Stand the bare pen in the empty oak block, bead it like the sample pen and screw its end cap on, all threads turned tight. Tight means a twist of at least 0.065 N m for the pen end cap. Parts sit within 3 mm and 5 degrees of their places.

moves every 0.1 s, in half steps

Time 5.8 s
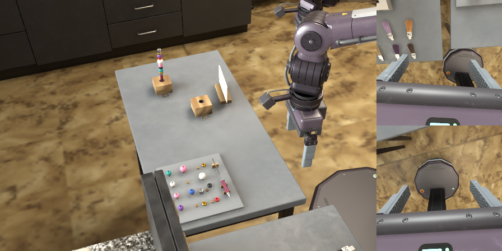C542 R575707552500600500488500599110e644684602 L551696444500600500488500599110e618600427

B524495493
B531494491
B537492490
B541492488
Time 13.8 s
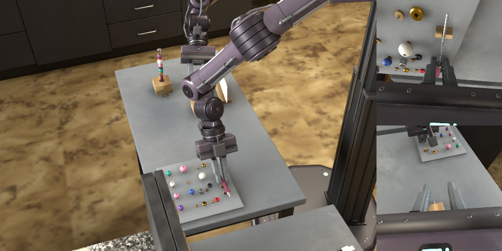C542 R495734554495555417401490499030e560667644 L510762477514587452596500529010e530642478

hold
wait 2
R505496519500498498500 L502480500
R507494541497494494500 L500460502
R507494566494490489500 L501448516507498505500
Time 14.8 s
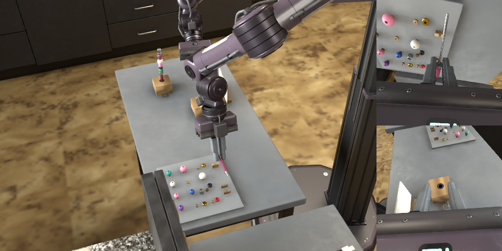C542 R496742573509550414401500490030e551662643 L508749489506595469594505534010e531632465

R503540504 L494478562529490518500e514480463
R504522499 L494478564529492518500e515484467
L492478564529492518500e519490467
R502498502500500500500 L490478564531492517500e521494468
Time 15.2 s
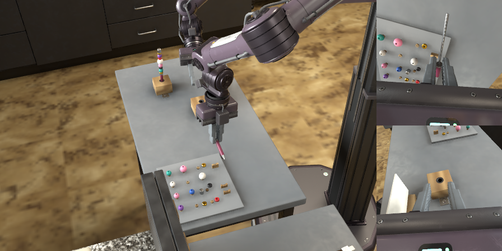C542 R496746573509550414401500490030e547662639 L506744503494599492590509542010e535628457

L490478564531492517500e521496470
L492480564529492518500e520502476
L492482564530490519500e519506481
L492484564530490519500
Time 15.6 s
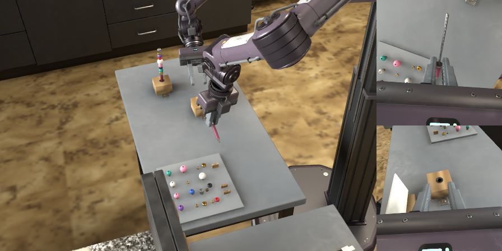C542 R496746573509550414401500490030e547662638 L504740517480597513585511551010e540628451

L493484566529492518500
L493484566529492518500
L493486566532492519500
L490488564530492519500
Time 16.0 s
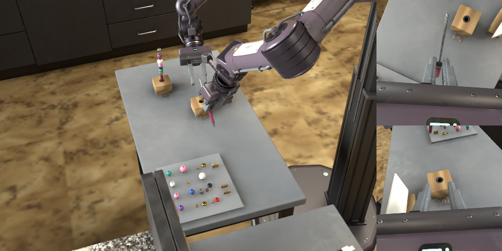C542 R496746573509550414401500490030e547662638 L501737532465588533580510559010e544632448

L492488564529492518500e505524507
L493490566529492518500e502528514
L491492566530492519500e503536518
L493490566530492519500e502542524
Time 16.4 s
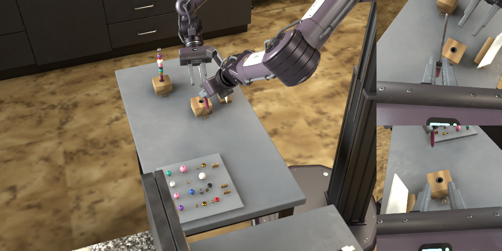C542 R496746573509550414401500490030e547661638 L499735547452573548575507566010e545639450

L492490564530492519500e503544528
L492492564529492518500e502548536
L493494558529492518500e503548540
L495502543523494515500
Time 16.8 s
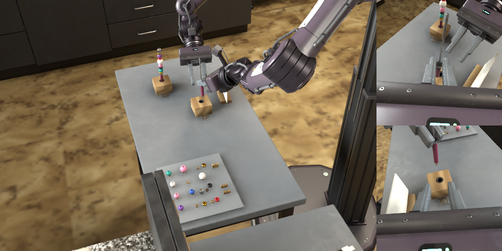C542 R496746573509550414401500490030e547661638 L497734560440555559571501571010e546649458

L499512529514496510500
L501522516507498505500
L503528508
L502518502
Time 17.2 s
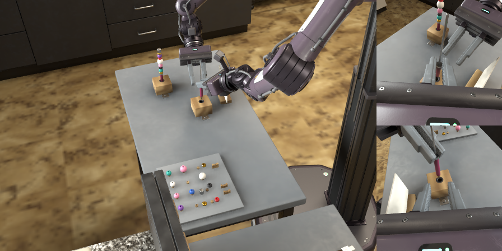C542 R496746573509550414401500490030e547661638 L497739563438550560570500572010e547655463

hold
hold
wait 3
R506496497
hold
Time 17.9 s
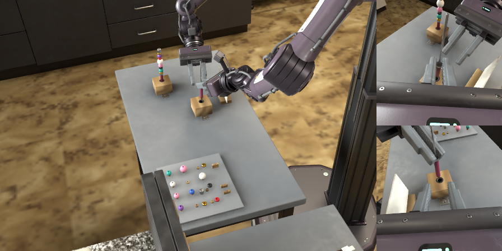C542 R496746573509550414401500490030e547662638 L496739563438550560570500572010e547656464

hold
hold
L499506496
L497514494
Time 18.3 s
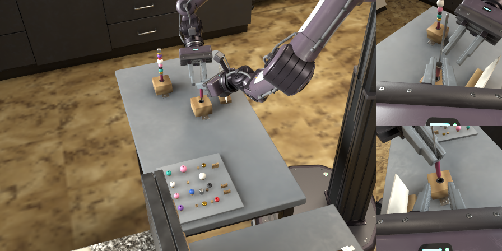C542 R496746573509550414401500490030e547662638 L496740563438550560570500572010e547656464

L499516496
L502514498
L502512500
L502510500
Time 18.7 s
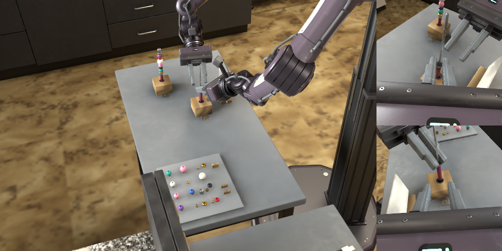C542 R496746573509550414401500490030e547662638 L496743563438550560570500572010e548657465

L502506500
L504502499
L504500501
L507502503
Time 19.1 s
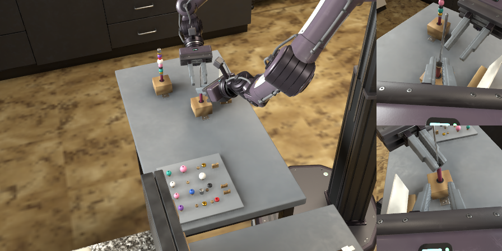C542 R496746573509550414401500490030e547662638 L496744563437550560569501572010e548658466

hold
L507498503
L507498503
hold
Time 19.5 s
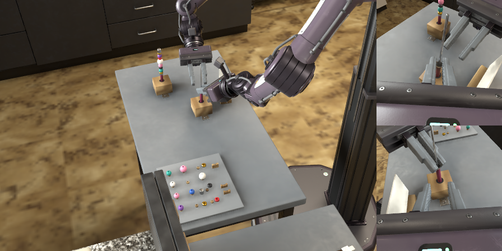C542 R496746573509550414401500490030e547662638 L496744563437550560569501572010e548659466

L502500500
L500502498
hold
hold
hold
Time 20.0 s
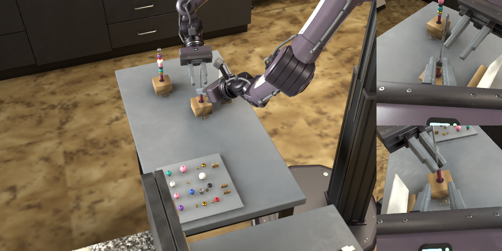C542 R496746573509550414401500490030e547662638 L496745563438550560570500572010e548659466

L502498498
hold
L502498498
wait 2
L502506498
L502514498
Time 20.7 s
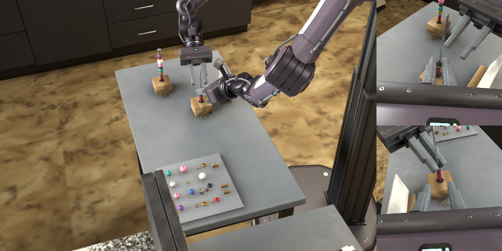C542 R496746573509550414401500490030e547662638 L496745563438550560570500572010e549659466

L502516498e496506513
L502514498500500500518
hold
hold
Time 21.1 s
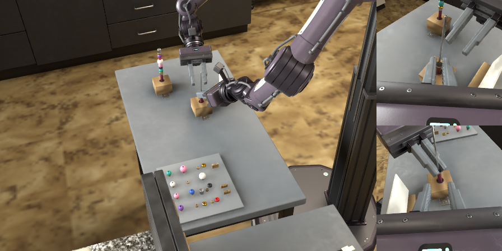C542 R496746573509550414401500490030e547662638 L496748563438550560570500572010e548660468

hold
hold
hold
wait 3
L502500502
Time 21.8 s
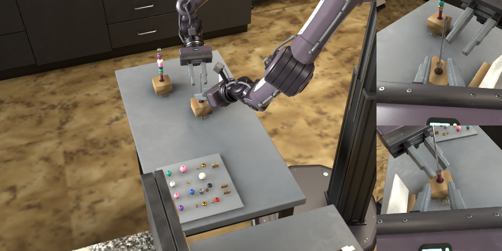C542 R496746573509550414401500490030e547662638 L496748562438550560570500572028e548660468

hold
hold
hold
L514488488
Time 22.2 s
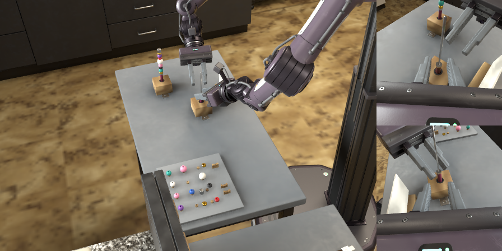C542 R496746573509550414401500490030e547662638 L496748563438550560570500572028e548660468

L526478473500498500496
L527478457499494494500
L523482444496490487500
L510490436495484481500e505466455
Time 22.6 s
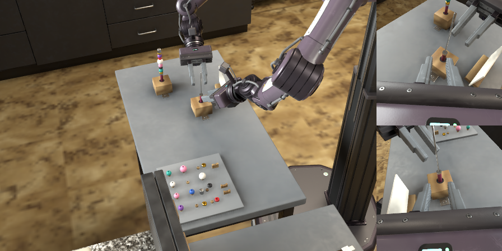C542 R496746573509550414401500490030e547662638 L502744552438556555565497576024e551655459

L498500436494480475500e500466464
L492504437492478473500e503468467
L492502438492476473500e505470471
L496502438492476473500e506472473
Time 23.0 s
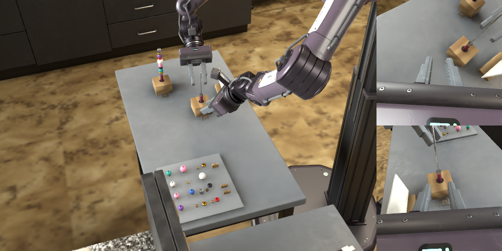C542 R496746573509550414401500490030e547662638 L500745538443571541549490587024e552648451

L496502436492478473500e504472477
L496504436492478473500e503474479
L496504436492478473500e501478484
L494502436492478473500e500480488
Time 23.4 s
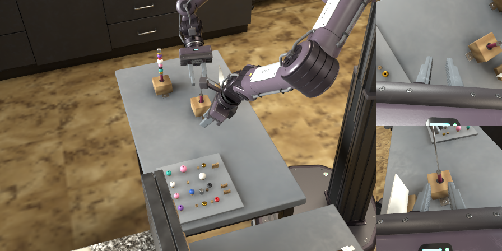C542 R496746573509550414401500490030e547662638 L498746523453584527531487594024e554642445

L496502436492478473500e497482492
L498502436492478473500e491486497
L498502438492478473500
L498502438491478471500
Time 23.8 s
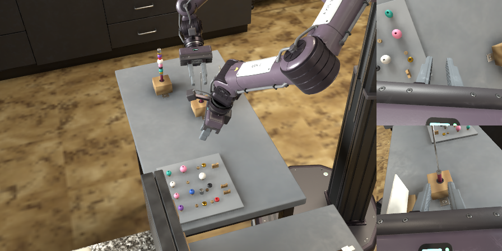C542 R496746573509550414401500490030e547662638 L497746509468594515511488599024e553639444

L500504439491476471500
L501508447492476473500
L501516455492478473500
L503526467492480473500
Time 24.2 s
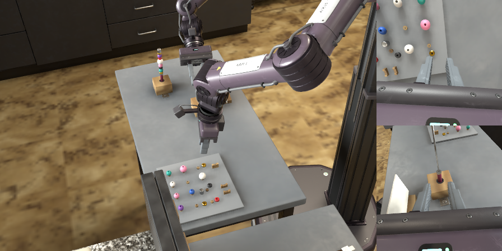C542 R496746573509550414401500490030e547662638 L497749497487599505492494599024e550639446

L505532479492482475500
L504528489493486483500
L506522497496490488500
L506512499497494494500
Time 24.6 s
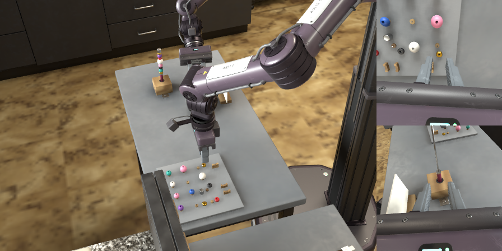C542 R496746573509550414401500490030e547662639 L497755495500600500481500598024e545643454

L504502499500498498500e490498512
hold
hold
R505506483 L500508500
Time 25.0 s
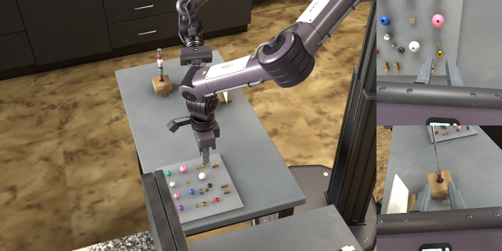C542 R496747573509550414401500490030e547662638 L497756495500600500481500598024e544643455

R506516465 L498520500
R507520458 L498526500
R508518462 L500524500
R509516466 L504522499
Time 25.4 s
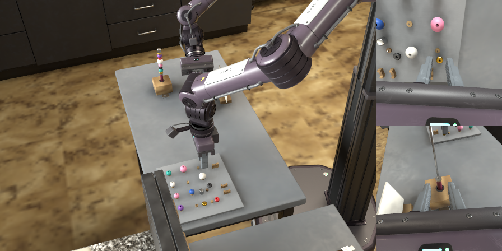C542 R497751564509550414401500490030e546663631 L497762495500600500481500598024e543645458

R507514470 L504520501
R505506483 L502512502
hold
hold
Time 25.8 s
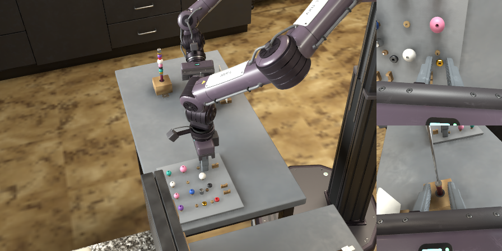C542 R497753561509550414401500490030e544663627 L497764495500600500481500598024e543647459

R504496501500500500470 L502496502500500500476
hold
hold
hold
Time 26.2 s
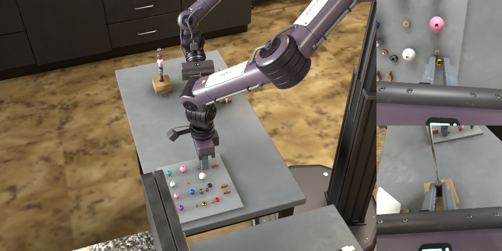C542 R497753561509550414401500490009e544663627 L497764495500600500481500598013e543647459

hold
hold
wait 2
L502480502
L503460506
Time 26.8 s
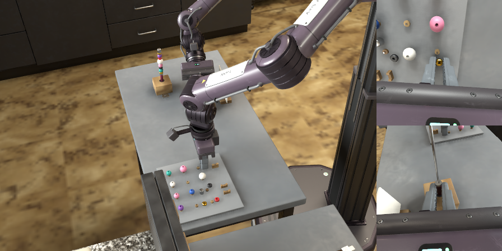C542 R497753561509550414401500490009e544663627 L497762495500600500481500598012e543646458

L502444526500508500500
L502434552500514500500
L503434568498518500500e472478517
L503436579498522500500e466480528
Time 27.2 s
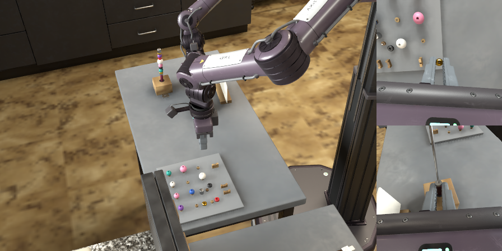C542 R497753561509550414401500490009e544663627 L497749505500600500490500600012e541641457

L503438583500522500500e465486536
L503438583500522500500
L503438583500522500500
L503438583500522498500
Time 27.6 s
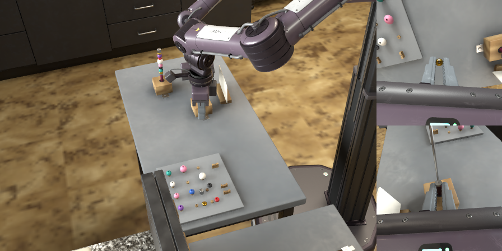C542 R497753561509550414401500490009e544663627 L497735523499600500507500600012e534638465

L503438583500522500500e459472557
L503440583500522500500e453448560
L504442585500522500500e453436571
L502448585500522500500e460446579
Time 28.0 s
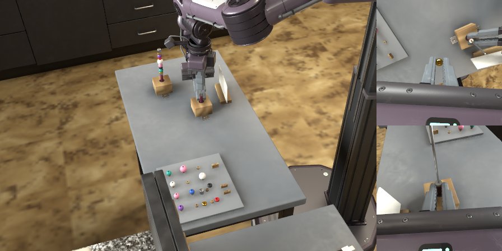C542 R497753561509550414401500490009e544663627 L497722542500600500525500597012e524628478

L504460586500522500500e472464579
L503472583500520500500e481478582
L502484564500516500500e487474569
L503494542502510500500
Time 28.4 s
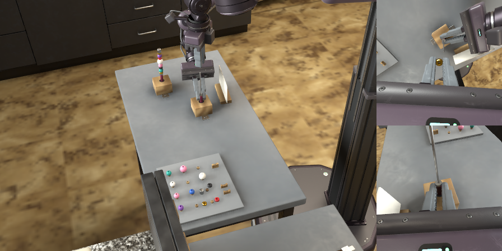C542 R497753561509550414401500490009e545664627 L497716560500600499539501592012e519621495

L501496520
L503498504
L504498497500500500500
hold
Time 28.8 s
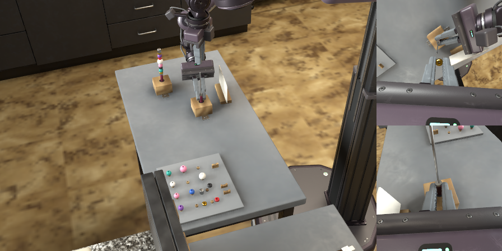C542 R497753561509550414401500490009e545664627 L497715562500600500541500591012e519620497

L504502499
L501514496
L501526492
L503530491
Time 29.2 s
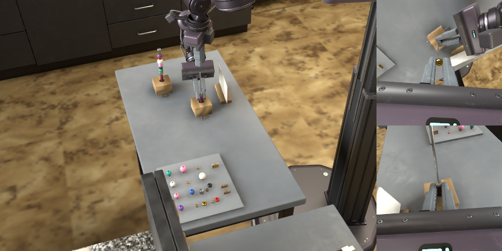C542 R497753561509550414401500490009e545664627 L497719562500600500541500591012e520622497

L503530493
L501524496
L502516498
L502512500
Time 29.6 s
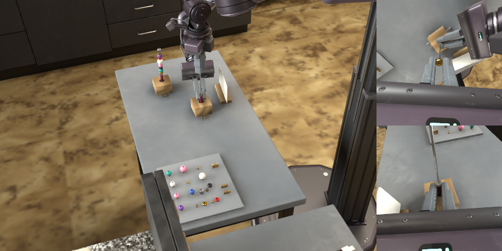C542 R497753561509550414401500490009e545664627 L497724561500600500541500591012e520625497

L504510499
hold
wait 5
L504498497
hold
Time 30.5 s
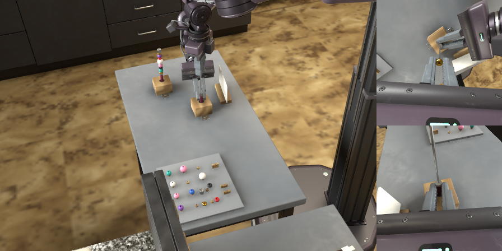C542 R497753561509550414401499490009e545664627 L497726561500600500541500591012e520626498

hold
L504514497
L502530500
L502542500
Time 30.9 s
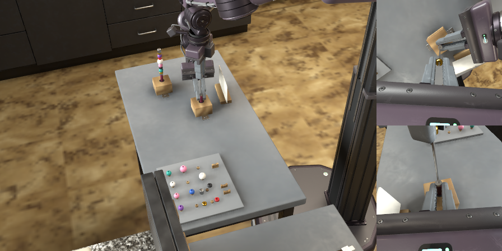C542 R497753561509550414401500490009e545664627 L497730561500600500540500591012e521628498

L502548500
L502552500e508522523
L502550502
L502540500
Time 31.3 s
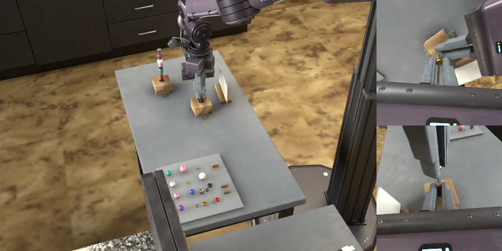C542 R497753561509550414401500490009e545664627 L497742561500600500540500591012e523633503

L502530500500500500511
L502516500
hold
hold
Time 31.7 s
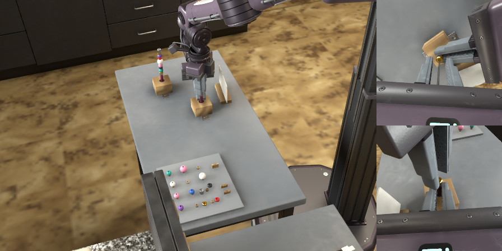C542 R497753561509550414401500490009e545664627 L497745561500600500541500591023e524636504

hold
hold
L519490491
L533484478500500502503
L521482452500502502500
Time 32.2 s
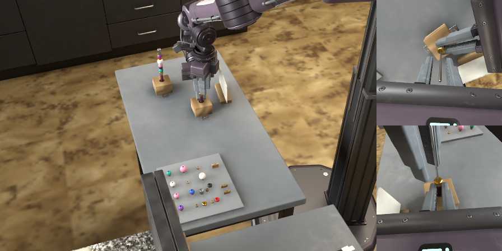C542 R497753561509549413401500490009e545664627 L501743558500600500541500591023e523635500

L498484427500504500500
L477490411500506500500e498476438
L464496407500506500500e501476443
L460504405500506498500e506486448
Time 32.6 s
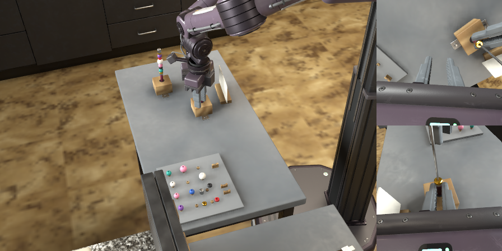C542 R497753561509550414401500490009e544663627 L495741539500600500545500589026e523630485

L460512405500506498500e507494458
L458516406500506500500e508494464
L459516407500506502500
L460516407500506502500
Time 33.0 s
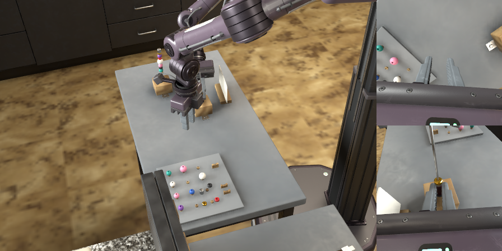C542 R497753561509550414401500490009e545664627 L486745518500600500549500587026e525629475

L460518405500506500500
L460518405498506500500
L461516409498506500500
L463516413500506500500e498510511
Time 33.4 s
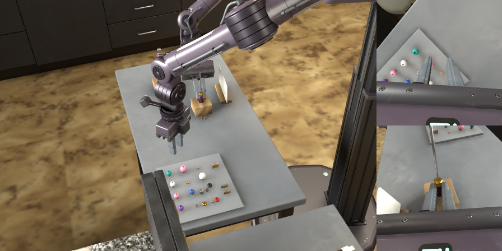C542 R497753561509550414401500490009e545664627 L476750496500600500553500585026e527630472

L467518422500506500500
L477522449500506502500
L492528475
L499516492
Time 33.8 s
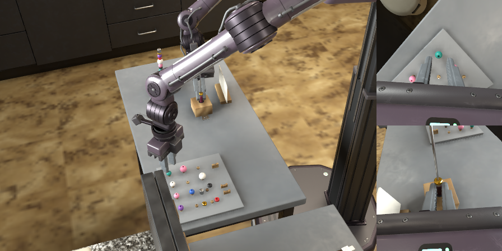C542 R497753561509550414401500490009e545664627 L471755486500600501556499583026e527634475

L502502500
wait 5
L504498501
hold
hold
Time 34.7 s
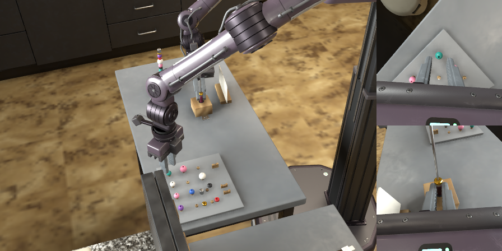C542 R497753561509550414401500490009e545664627 L471756487500600500556500583026e527635475

L503510504
L501524504
L502528502
L502524500
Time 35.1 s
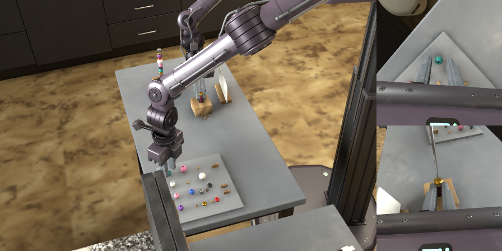C542 R497753561509550414401500490009e545664627 L471761487500600500556500583026e528639480

L504514501
L504502501
L504496499
L506496499500500500474
hold
